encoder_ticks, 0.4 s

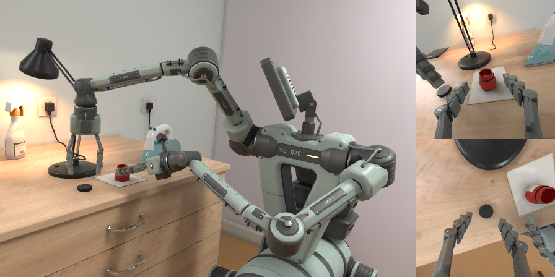R joints 134 -1 124 82 39 74 -114, 524 -495 870, 0 0 -100, -83 56 0, 64. L joints 63 -17 -72 87 -130 42 10, 379 -456 850, 5 -94 -33, -100 -5 0, 82. Torso joints 200. Camera 1156 416 1197, -79 -58 -19, -60 80 8
3577,2032,3463,2975,2491,2885,753,64,2760,1853,1225,3041,571,2529,2163,82,200

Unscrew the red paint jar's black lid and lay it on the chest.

3598,2024,3444,2906,2474,2969,791,64,2860,1875,1301,3110,646,2671,2204,82,200
